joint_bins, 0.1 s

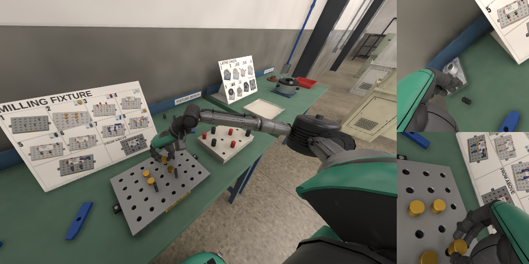R joints 69 53 -73 112 77 -55 -5, 464 -81 61, 0 0 -100, 49 87 0, 15, tips 15 32 124, 24 62 125, 5 63 125, -10 42 56, -22 42 51. L joints 119 111 -102 130 72 -71 31, 385 424 178, 1 -1 -100, -98 -17 -1, 96, tips 15 12 123, 21 -106 124, 4 -106 125, -13 -107 122, -28 -104 102. Torso joints 273. Base. Head -26 35. Camera 120 -39 476, 67 -36 -65, -44 -90 4

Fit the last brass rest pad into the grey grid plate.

127 129 128 128 129 130 127 3 128 128 128 128 128 128 128 128 128 128 128 128 128 128 128 128 128 128 128 128 128 128 255 128 128 128 128 128 128 128 128 128 128 128 128 128 128 128 128 128 128 128 128 128
